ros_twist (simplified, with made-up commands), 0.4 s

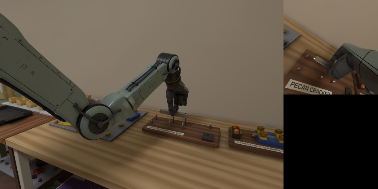R 730 -234 92, 0 0 -100, 99 -16 0, 7, tips 19 38 148, 21 73 150, 9 54 76, -14 52 68. Base. Camera -17 -432 362, 87 43 -24, 44 -90 0

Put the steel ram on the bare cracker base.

twist: {linear: {x: -0.001, y: -0.073, z: -0.048}, angular: {x: -0.01, y: 0.00, z: 0.31}}
gripper: {position: 0.000}
thumb: {thumb_x: 0.000, thumb_y: 0.000, thumb_z: 0.000}
index: {index_x: 0.000, index_y: 0.000, index_z: 0.000}
middle: {middle_x: 0.000, middle_y: 0.000, middle_z: 0.000}
ring: {ring_x: 0.000, ring_y: 0.000, ring_z: 0.000}
cmd_vel: {linear: {x: 0.000, y: 0.000}, angular: {z: 0.000}}
